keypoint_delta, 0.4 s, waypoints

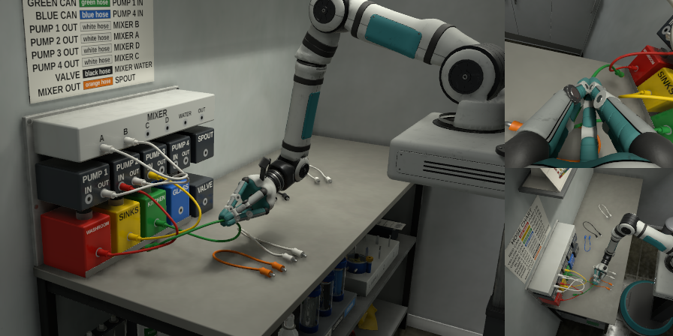R -40 508 1281, -63 30 -71, -51 53 68, 3, tips 0 -7 150, 8 -2 151, 4 8 151, -6 10 152, -10 -5 152. Base. Camera 641, 1 29 96, 100 -3 0

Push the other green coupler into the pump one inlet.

R520476605530506480515517493t500519489i475507486m486478486r515477486l526511485 B500500500
